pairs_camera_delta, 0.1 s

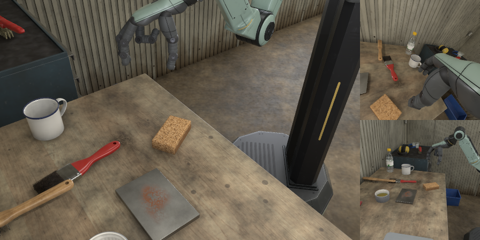R -76 -144 825, -10 89 45, -99 -13 2, 88, tips 20 2 149, 30 110 150, 8 110 150, -13 48 80. Camera 610, 0 -77 -64

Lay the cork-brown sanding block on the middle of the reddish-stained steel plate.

position x=+18 y=+30 z=+7 rotation rx=-5.9 ry=+3.3 rz=+4.7 grip=-9 thumb thumb_x=+0 thumb_y=+5 thumb_z=+0 index index_x=+1 index_y=-2 index_z=+0 middle middle_x=+0 middle_y=-2 middle_z=+0 ring ring_x=+0 ring_y=+0 ring_z=-1
